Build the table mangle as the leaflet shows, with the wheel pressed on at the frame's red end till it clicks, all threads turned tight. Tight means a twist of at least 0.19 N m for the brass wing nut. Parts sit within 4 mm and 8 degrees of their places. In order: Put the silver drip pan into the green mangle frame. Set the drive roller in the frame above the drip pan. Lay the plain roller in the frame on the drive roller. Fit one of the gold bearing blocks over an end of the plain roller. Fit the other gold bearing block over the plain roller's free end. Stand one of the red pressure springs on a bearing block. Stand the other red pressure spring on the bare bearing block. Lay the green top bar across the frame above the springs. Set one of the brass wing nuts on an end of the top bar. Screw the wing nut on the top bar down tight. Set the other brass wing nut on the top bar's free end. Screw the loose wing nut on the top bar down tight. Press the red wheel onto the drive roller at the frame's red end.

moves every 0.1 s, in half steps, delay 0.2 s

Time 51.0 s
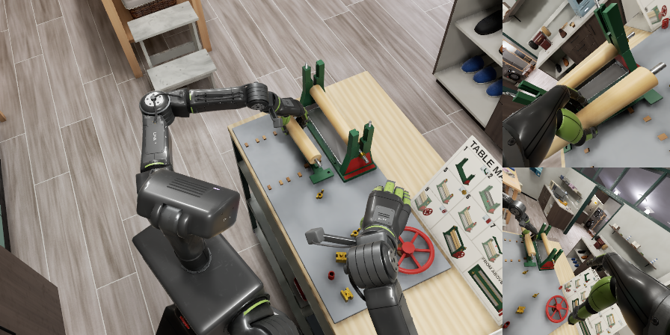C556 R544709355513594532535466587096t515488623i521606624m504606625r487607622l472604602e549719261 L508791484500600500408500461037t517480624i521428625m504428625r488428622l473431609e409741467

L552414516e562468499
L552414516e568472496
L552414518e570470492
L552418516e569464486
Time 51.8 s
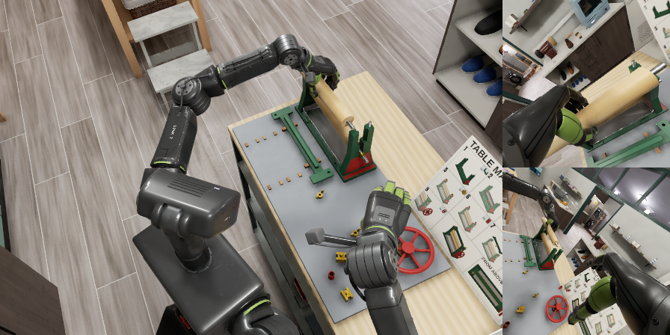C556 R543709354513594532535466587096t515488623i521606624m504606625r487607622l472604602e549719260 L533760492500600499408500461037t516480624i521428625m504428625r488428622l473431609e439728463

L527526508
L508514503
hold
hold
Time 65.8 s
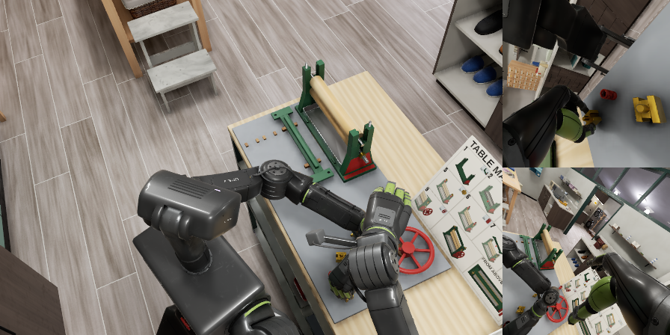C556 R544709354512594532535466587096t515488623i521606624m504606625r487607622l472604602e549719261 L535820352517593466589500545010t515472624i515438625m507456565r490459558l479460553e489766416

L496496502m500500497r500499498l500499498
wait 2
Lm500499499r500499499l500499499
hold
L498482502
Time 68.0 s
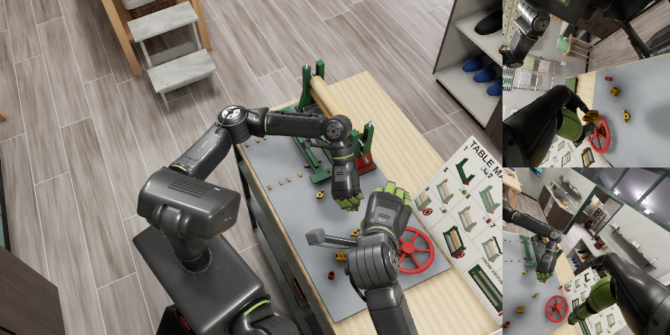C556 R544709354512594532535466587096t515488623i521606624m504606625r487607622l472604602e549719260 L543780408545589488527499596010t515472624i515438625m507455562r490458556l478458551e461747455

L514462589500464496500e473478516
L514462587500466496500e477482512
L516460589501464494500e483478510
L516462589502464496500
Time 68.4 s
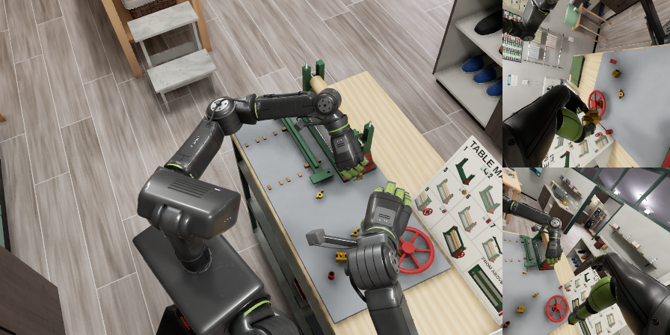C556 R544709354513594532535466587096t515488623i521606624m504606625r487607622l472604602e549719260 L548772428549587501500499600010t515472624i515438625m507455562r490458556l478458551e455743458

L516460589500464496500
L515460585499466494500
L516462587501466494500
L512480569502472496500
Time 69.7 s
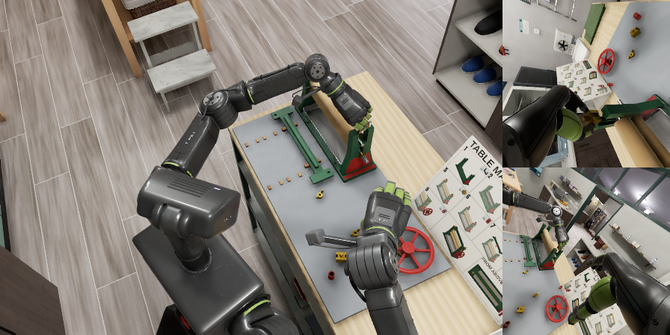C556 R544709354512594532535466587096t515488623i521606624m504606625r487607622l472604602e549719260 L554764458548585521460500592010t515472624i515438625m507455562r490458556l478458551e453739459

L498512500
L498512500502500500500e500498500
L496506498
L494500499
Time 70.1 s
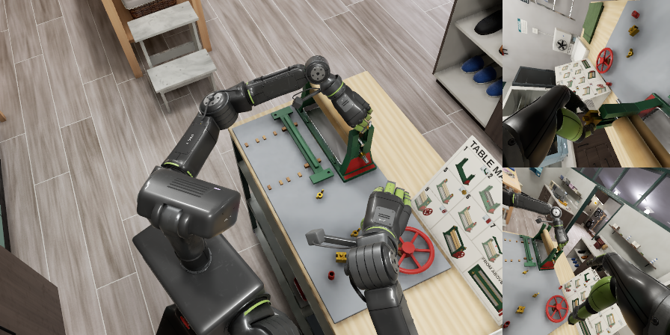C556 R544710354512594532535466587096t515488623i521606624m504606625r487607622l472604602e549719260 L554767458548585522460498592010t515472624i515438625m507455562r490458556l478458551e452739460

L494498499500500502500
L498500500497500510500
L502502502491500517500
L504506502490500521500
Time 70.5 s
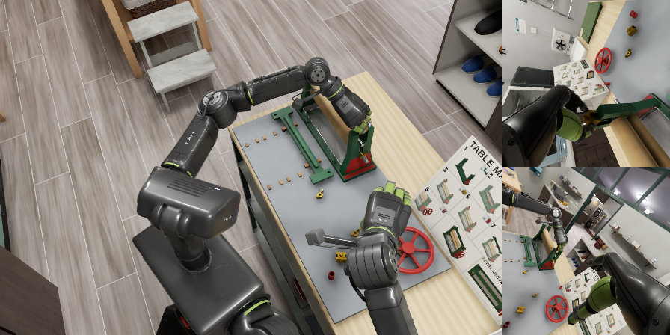C556 R543709354513594532535466587096t515488623i521606624m504606625r487607622l472604602e549719260 L554767458544587521460498592010t515472624i515438625m507455562r490458556l478458551e453738459

L504512502492500519500
L502530500493500511500
L498544500
L494542501498500498500
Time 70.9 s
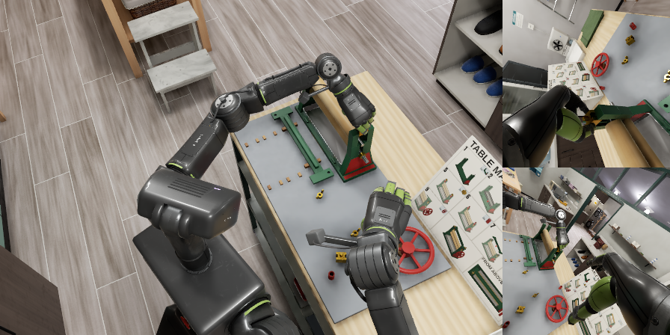C556 R544709354512594532535466587096t515488623i521606624m504606625r487607622l472604602e549719260 L555771458534593515461499592010t515472624i515438625m507455562r490458556l478458551e462738454

L494530501
L496514500
L498502500
hold
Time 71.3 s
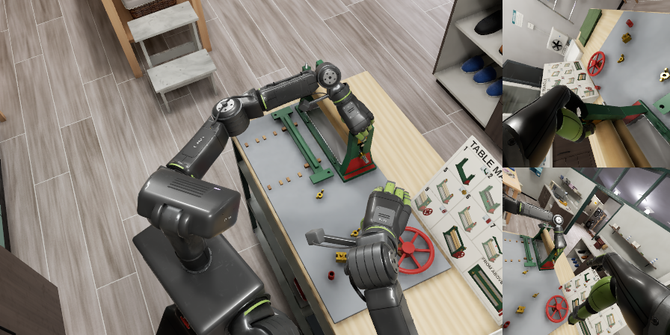C556 R543709354513594532535466587096t515488623i521606624m504606625r487607622l472604602e549719260 L555779458535593514461501592010t514472624i515438625m507455562r490458556l478458551e461743455

hold
hold
Lt502489497i502510497r500499500
Lt501496499i501503499
Lt500501500i500499500r500501500
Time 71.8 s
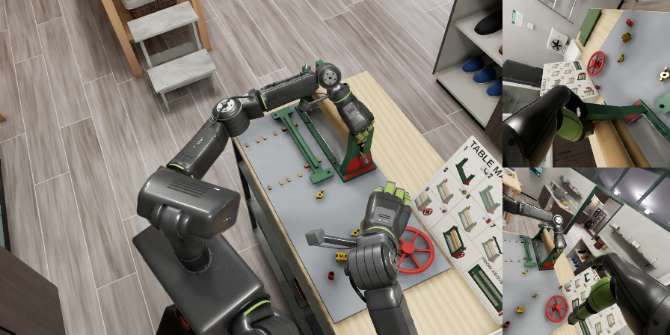C556 R544709354512594532535466587096t515488623i521606624m504606625r487607622l472604602e549719260 L555779459535593515461500592010t514472624i516438625m507455562r490457556l478458551e461743455

Lt500504500i499497500r500501500
Lt500506500i499496500
Lt501508500i500492499m500501505r500501504l500501504
Li500494500m500501504l500501503
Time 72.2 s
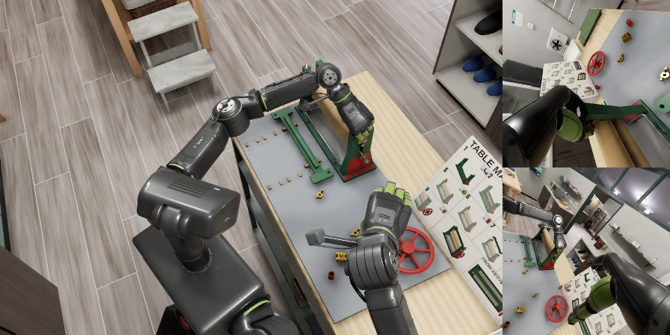C556 R544709354512594532535466587096t515488623i521606624m504606625r487607622l472604602e549719260 L555779458535593515461500592015t514475624i515435625m507455562r490458556l478458551e461743455

Lt502506501m500501508r500501507l501502505
L496496500m500501507l500500503
L496474500t502503501m500500506r500500504l500499503
L496450500t502501500l500500502
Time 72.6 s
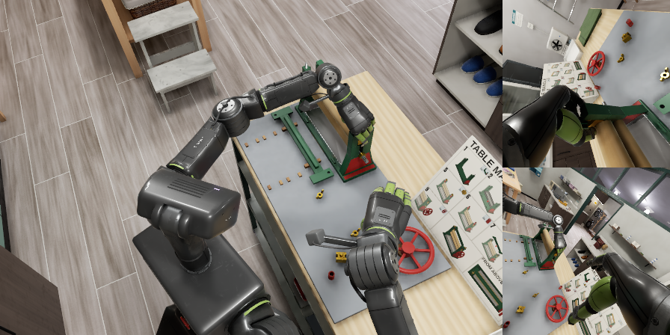C556 R544709354512594532535466587096t515488623i521606624m504606625r487607622l472604602e549719260 L555779458535593515461500592024t514481624i515428625m507457571r490460563l478460556e461743455

L496438498t500496500r500500502l501501503
L496434496m499500501l501502502
L496426496t499496500l500500501e515454485
L496422498m500500501l500500501e518450480
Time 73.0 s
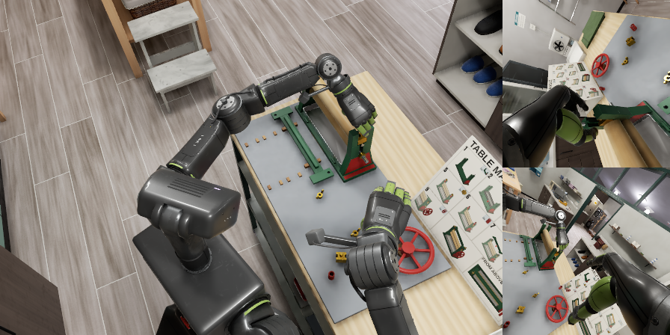C556 R544709354512594532535466587096t515488623i521606624m504606625r487607622l472604602e549719260 L555767459535593514460501592022t515480625i515428625m506456574r490460566l479461559e462737454

L496448500
hold
hold
hold
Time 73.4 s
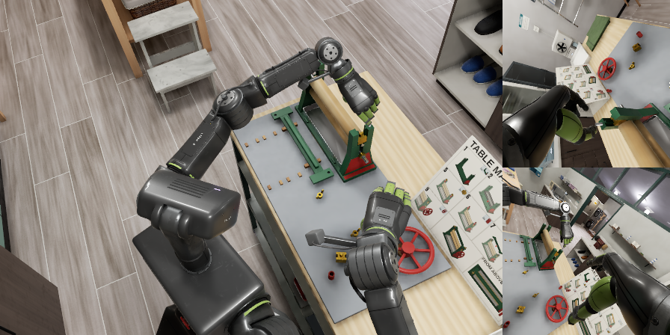C556 R544709354512594532535466587096t515488623i521606624m504606625r487607622l472604602e549719260 L555756458535593514461500592020t515478625i515428625m506457574r490460566l479461560e464730451

hold
L496498498
hold
L496498496
hold
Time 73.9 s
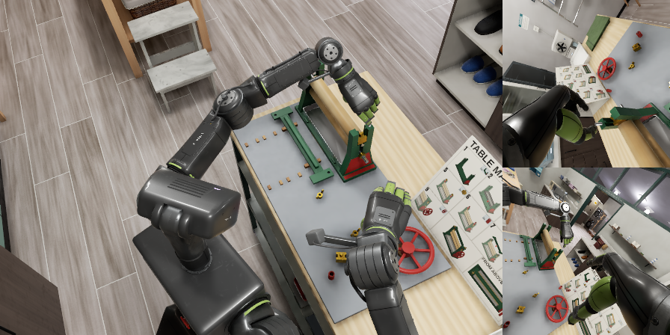C556 R544709354512594532535466587096t515488623i521606624m504606625r487607622l472604602e549719260 L555756458535593515460500592020t515478625i515428625m507456574r490460566l479461560e464730451

hold
hold
B500503496
L496498500 B501512486
B502525472
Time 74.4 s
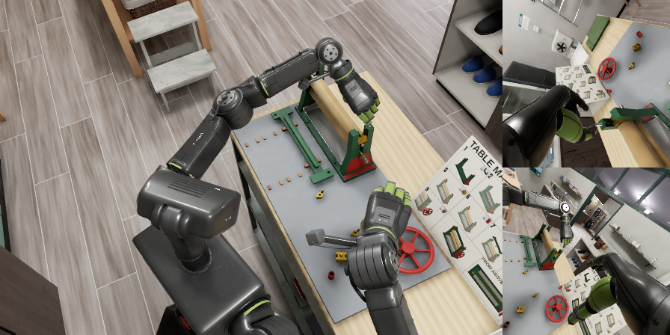C556 R544709354513594532535466587096t515488623i521606624m504606625r487607622l472604602e548719260 L555756458535593514461500592020t515478625i515428625m507456574r490460566l479461560e464730452

B503537459
B504547448
B505554440
B506556437
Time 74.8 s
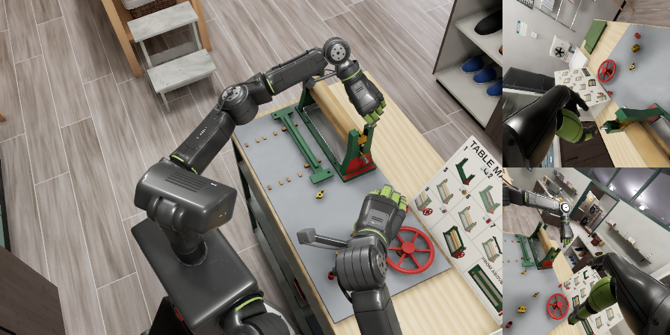C556 R538710354515594531543466583096t515488623i521606624m504606625r487607622l472604602e530718262 L560756457536593511470500595020t515478625i515428625m507456574r490460566l479461560e469730462

B506555438
B505552441
B504545449
B503535460
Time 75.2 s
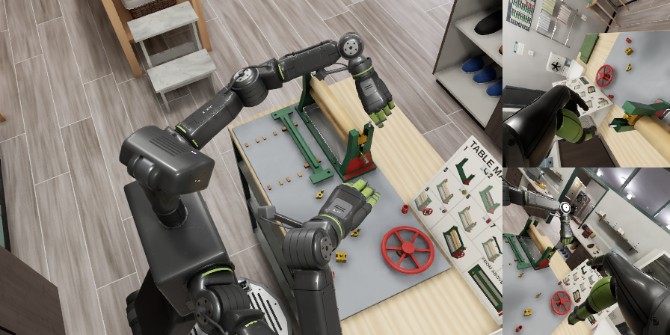C556 R525709359522594526560466572096t515488623i521606624m504606625r487607622l472604602e501719268 L568756454538593503491501600020t515478625i515428625m507456574r490460566l479461560e480730475

L498496496500500500500 B502524473
B501511488
hold
hold
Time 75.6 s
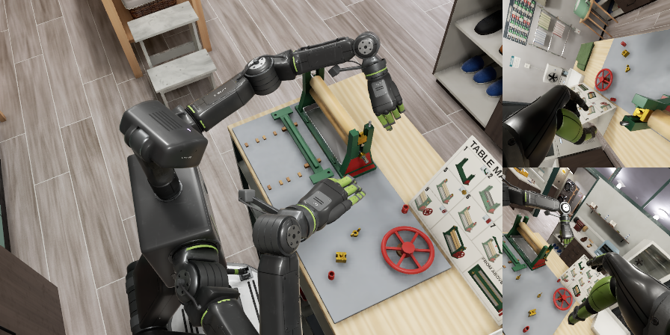C556 R520709362524594524566466567096t515488623i521606624m504606625r487607622l472604602e488719272 L571756453538593499500501600020t515478625i515428625m507456574r490460566l479461560e486730481

hold
hold
hold
L495500506
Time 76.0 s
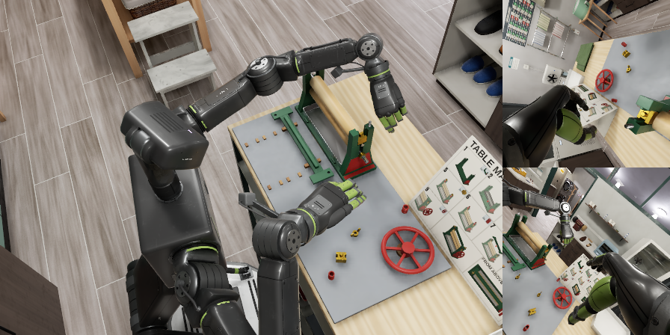C556 R521710359524594525566466567096t515488623i521606624m504606625r487607622l472604602e489719272 L572756451537593500500500600020t515478625i515428625m507456574r490460566l479461560e486730481

hold
hold
hold
L486512479t500503500i500497500
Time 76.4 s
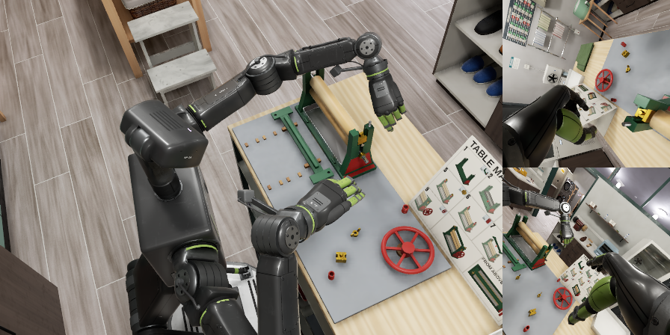C556 R521709361524594524566466567096t515488623i521606624m504606625r487607622l472604602e489719272 L572756452537593499499501600020t515478625i515428625m507456574r490460566l479461560e485730481

L474530460500502500500
L463544443i500498500
L458552429500502500500
L455556424500504500500
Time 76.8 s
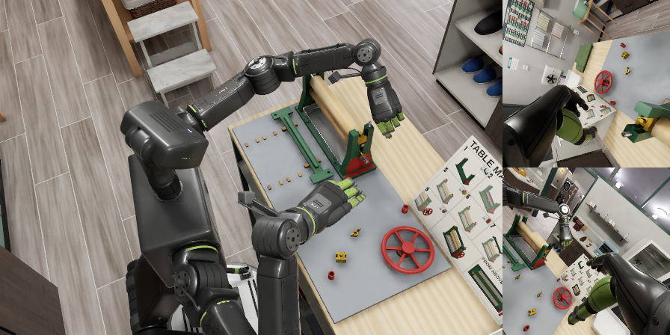C556 R521709360524594525566466567096t515488623i521606624m504606625r487607622l472604602e489719272 L568761446537593500500500600024t515480625i515426626m506456574r490460566l479461560e483735486

L457556421500504500500e491524513
L457556423500504500500
L457556423
L457556423498504500500
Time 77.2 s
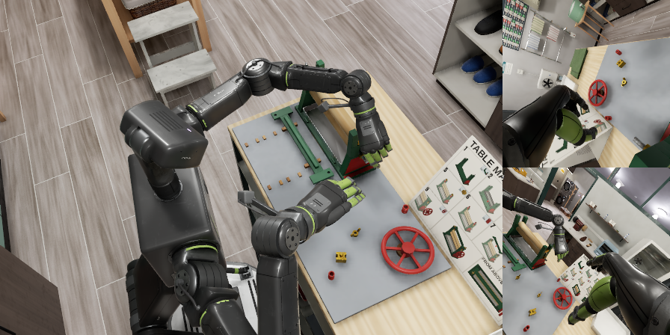C556 R521709360524594525566466567096t515488623i521606624m504606625r487607622l472604602e489719272 L559774428537593499503500600025t515481625i515426626m506456574r490460566l479461560e481740490

L455556424
L455556424500504498500e511518485
L455556424500504500500e514516479
L457556423500504500500e518520472
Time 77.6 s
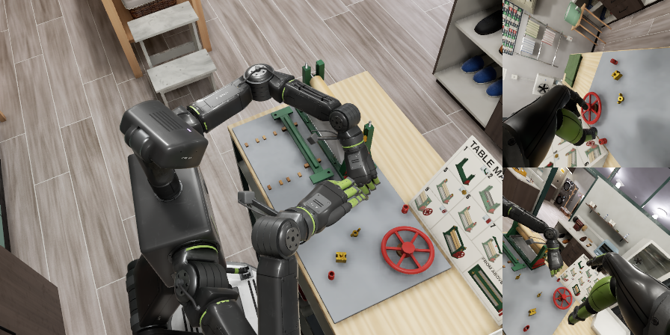C556 R521709360524594525566466567096t515488623i521606624m504606625r487607622l472604602e489719272 L548789408538593498506500600025t515481625i515426626m506456574r490460566l479461560e483745487

L457556421500504500500e519520468
L457558423500504500500e519520466
L457554425
L462546437500502498500
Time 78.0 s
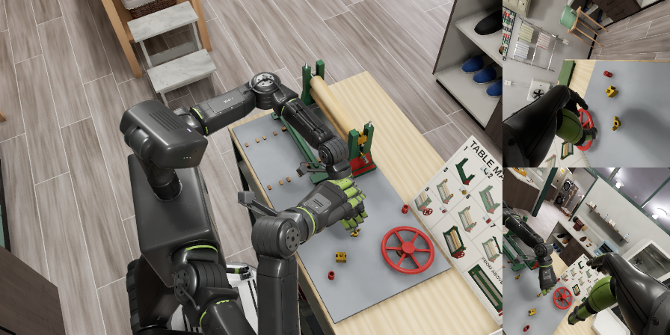C556 R521710360524594525566466567096t515488623i521606624m504606625r487607622l472604602e489719272 L539802391537593497509500600025t515481625i515426626m506456574r490460566l479461560e487749480

L472534452500502498500
L482518475
L494504495498502500500
hold
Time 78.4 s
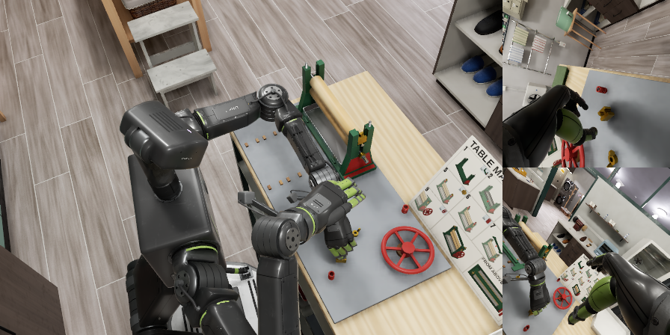C556 R521709360524594525566466567096t515488623i521606624m504606625r487607622l472604602e489719272 L533809380538593497510499599025t515481625i515426626m506456574r490460566l479461560e490753474

L498496502500500500500
hold
hold
hold
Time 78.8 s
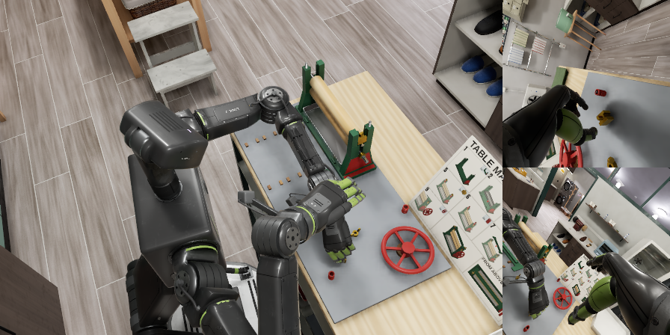C556 R521709361524594525566466567096t515488623i521606624m504606625r487607622l472604602e489719272 L533810380537593496510500599025t515481625i515426626m506456574r490460566l479461560e490753474

hold
L498498504
hold
hold
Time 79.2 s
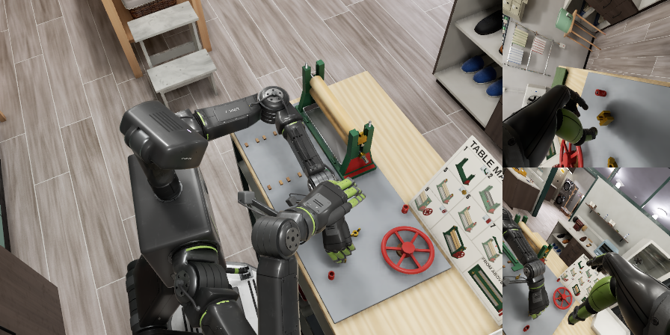C556 R521709360524594525566466567096t515488623i521606624m504606625r487607622l472604602e489719272 L533810380537593496511500599025t515481625i515426626m506456574r490460566l479461560e490753474

hold
L498520502
L496542504
L496546504
L498536502
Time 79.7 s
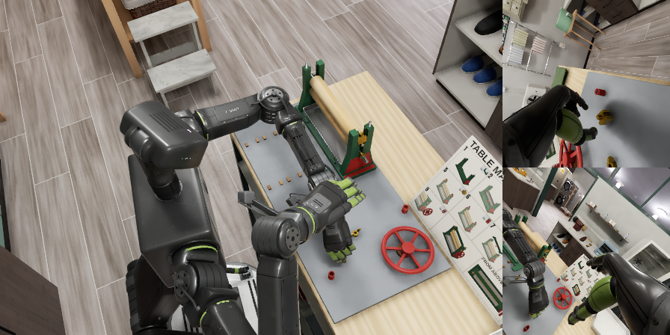C556 R521709360524594525566466567096t515488623i521606624m504606625r487607622l472604602e489719272 L533813380537593496510500599025t515481625i515426626m506456574r490460566l479461560e490756474

L498520500
hold
hold
hold
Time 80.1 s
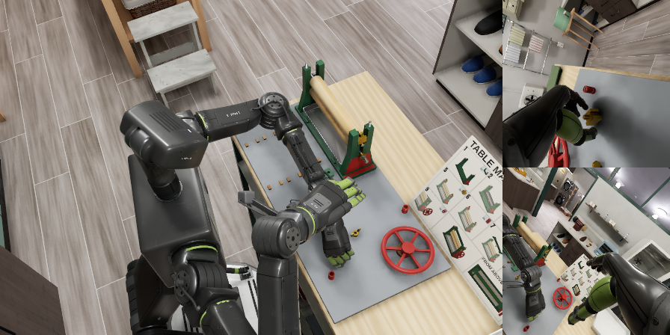C556 R521709360524594525566466567096t515488623i521606624m504606625r487607622l472604602e489719272 L533820380537593496511500599025t515481625i515426626m506456574r490460566l479461560e489759473

Lt500494500i500505500
hold
Lt500494500i500505500
Lt500495500i500506500
Lt500495500
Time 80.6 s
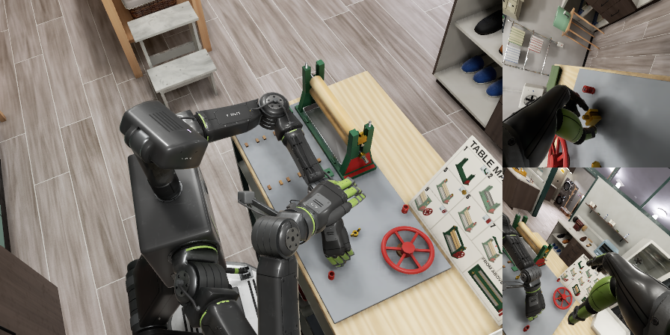C556 R521709360524594525566466567096t515488623i521606624m504606625r487607622l472604602e489719272 L533820380537593496511500599017t515475625i515430626m506456574r490460566l479461560e489759473

Lt500495500i500506500
Lt500495500i500501500
Lt500499499i500503499
Lt501494498i501508498m500500499r500500499l500500499
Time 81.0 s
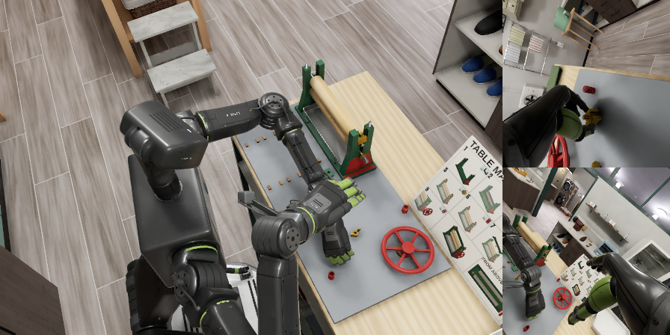C556 R521709360524594525566466567096t515488623i521606624m504606625r487607622l472604602e489719272 L533820381537593496511500599010t515470625i515434626m507456574r490460566l479461560e489759473

Lt501489496i502514496m500500497r500500497l501500497
Lt501485496i502515496
Lm500500497r500500497l501500497
Lm500500497r500500497l500500498
Lm500500497l500500498
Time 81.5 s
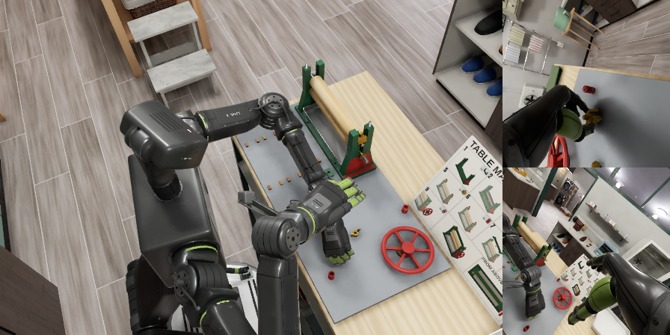C556 R521709360524594525566466567096t515488623i521606624m504606625r487607622l472604602e489719272 L533820380537593496511500599009t515470624i515436625m507456571r491460563l479461557e489759473

Lm500500497r499500497l500500498
hold
Lm500500497r500499497l500499498
L496482504
L497456508m500500497r500499498l500499498e501472510
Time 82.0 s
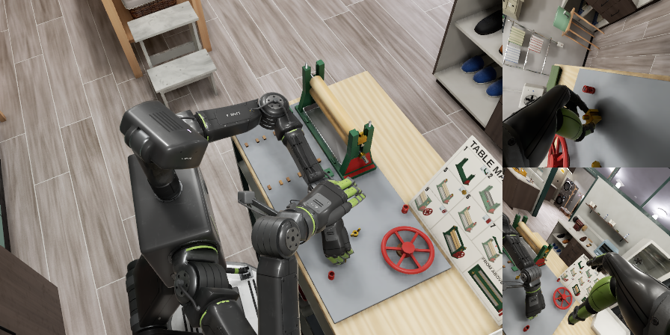C556 R521709360524594525566466567096t515488623i521606624m504606625r487607622l472604602e489719272 L533820381537593496511500599009t515470624i515436626m507456567r490460559l479460554e489759473

L497442530500496498500e492464529
L496444567500492498500m500499498r499499499l500499498e475462558
L494452595500490498500
L495456603500490496500
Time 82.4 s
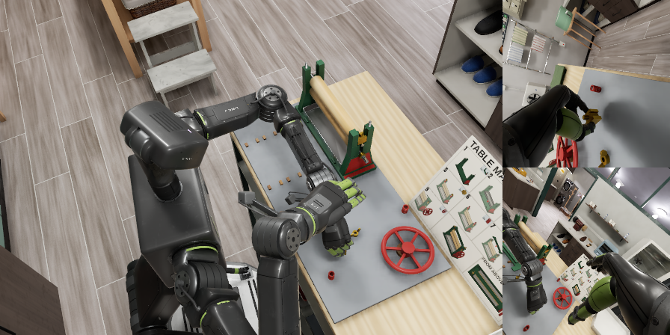C556 R521710360524594525566466567096t515488623i521606624m504606625r487607622l472604602e489719272 L533810388538592497507500600009t515470624i515436626m507456564r490459557l478459552e487752481

L495458603500490496500m500500499r500499499
L495458603502490496500
L497458601502490496500e439476562
L497460601502490498500e439476556
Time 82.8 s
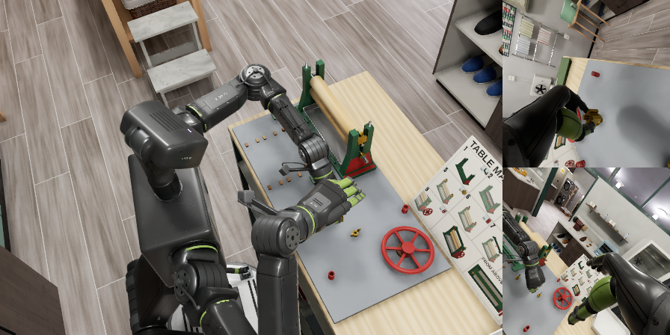C556 R521709361524594525566466567096t515488623i521606624m504606625r487607622l472604602e489719272 L533801411541591501500500600009t515470624i515436626m507455563r490458556l478458551e474748497

L495458603502488498500e432484552
L493458601500488496500e434488546
L495458603500490496500
L497460603502490498500
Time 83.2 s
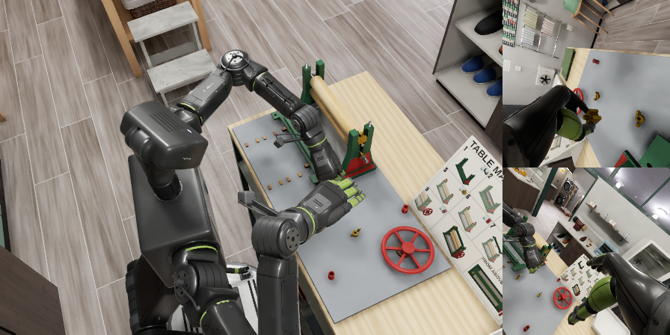C556 R521709360524594525566466567096t515488623i521606624m504606625r487607622l472604602e489719272 L532792434544590505491499600009t515470624i515436626m507455563r490457556l478458551e459744509

L497458603502490498500
L495458601502490496500
L495460601502488496500
L495460599500488496500e451490514
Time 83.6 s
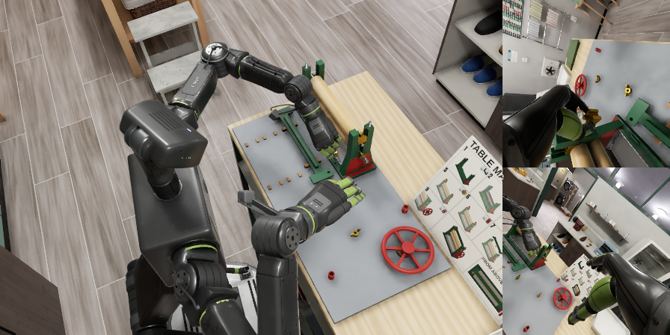C556 R521709361524594525566466567096t515488623i521606624m504606625r487607622l472604602e489719272 L532783457546589509483499599009t515470624i515436626m507455563r490457556l478458551e445743516

L495458601500488496500e455490512
L497458601502490496500e463494509
L497458601502490498500e474492504
L495460601502488498500e478490504
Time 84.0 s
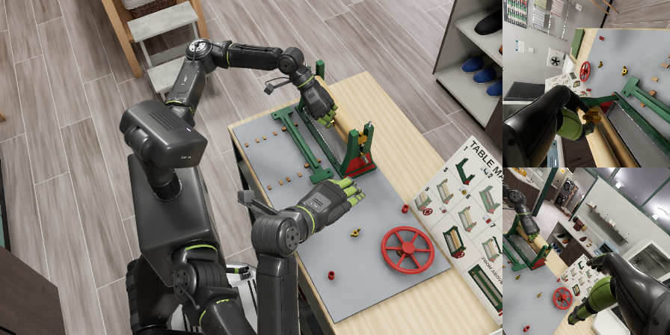C556 R521709361524594525566466567096t515488623i521606624m504606625r487607622l472604602e489719272 L531773482548587513474500597009t515470624i515436626m507455563r490457556l478458551e435741519

L495460599502488496500
L493458599502490496500
L487464600502490498500
L481466600502492498500
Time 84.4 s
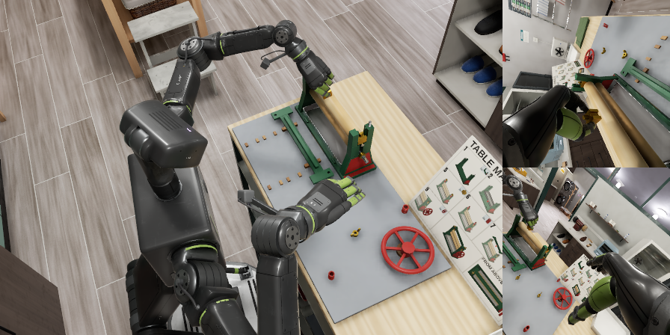C556 R521709361524594524566466567096t515488623i521606624m504606625r487607622l472604602e489719272 L530765505548586518466500594009t515470624i515436626m507455563r490457556l478458551e430740520

L472474599500494498500
L464482597500494498500
L469496577502496498500e488494501
L481514538
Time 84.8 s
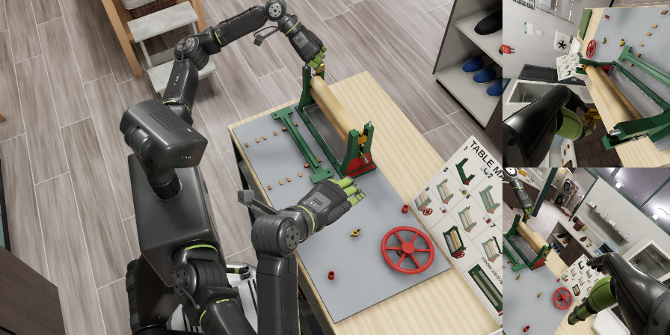C556 R521709361524594524566466567096t515488623i521606624m504606625r487607622l472604602e489719272 L524761527549585520462501592009t515470624i515436626m507455563r490457556l478458551e428740520

L493518509
hold
Lt500486496i502515495
L500496496
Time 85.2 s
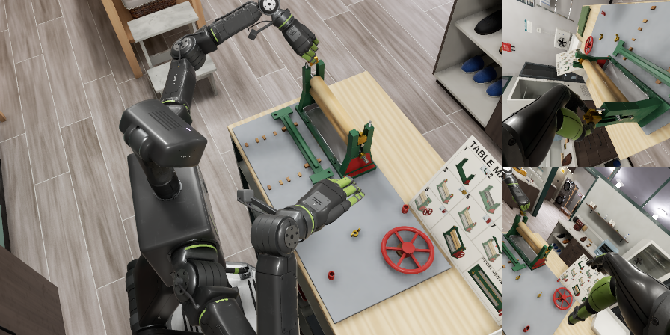C556 R520709361524594524566466567096t515488623i521606624m504606625r487607622l472604602e489719272 L523764531549585520462500592009t515470624i515436626m507455563r490457556l478458551e426740520

hold
hold
hold
hold
L497496494
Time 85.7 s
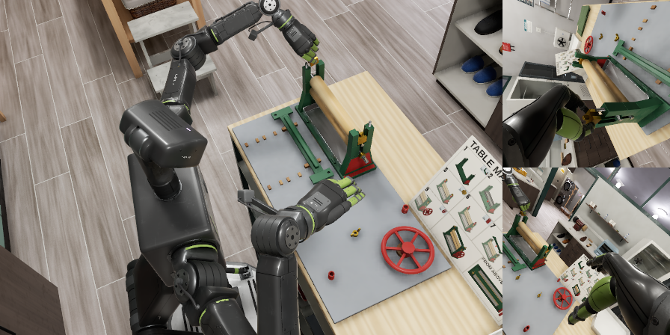C556 R521709361524594524566466567096t515488623i521606624m504606625r487607622l472604602e489719272 L523764530549585521461500592009t515470624i515436625m507455563r490457556l478458551e426740520

L499496494
hold
L498496496
hold
hold
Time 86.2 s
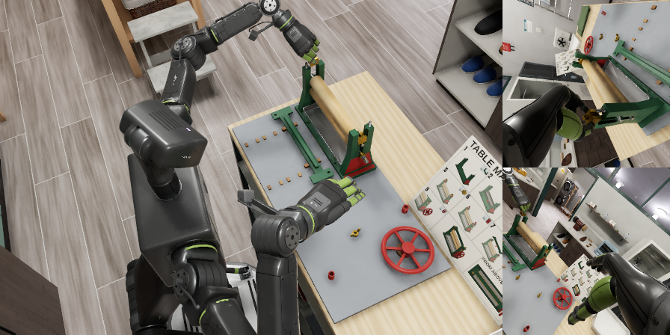C556 R521709361524594524566466567096t515488623i521606624m504606625r487607622l472604602e489719272 L523764530549585521462500592009t515470624i515436625m507455563r490457556l478458551e426740520

L500504498500498502500
L502510498
L500510498
L498504496
L496500496
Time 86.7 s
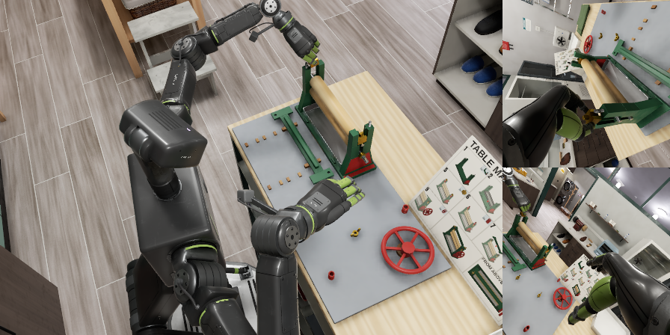C556 R521709361524594524566466567096t515488623i521606624m504606625r487607622l472604602e489719272 L524766530548585521461500592009t515470624i515436625m507455563r490457556l478458551e426740520

L494498497500500502500
L498498496497500508500
L504500498493500517500
L508506499492500521500
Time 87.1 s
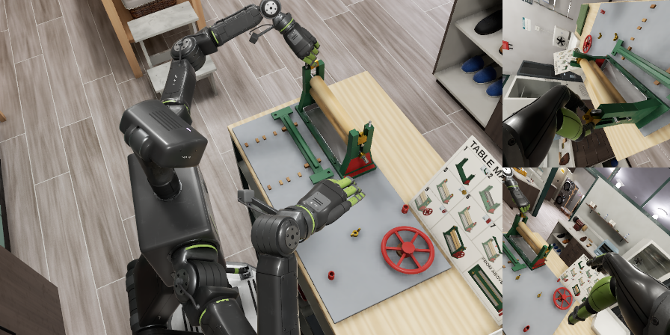C556 R520709361524594524566466567096t515488623i521606624m504606625r487607622l472604602e489719272 L523767530547586521461499592009t515470624i515436625m507455563r490457556l478458551e427740520

L508514501492500521500
L504530500497500512500
L500544498505500506500
L498540498
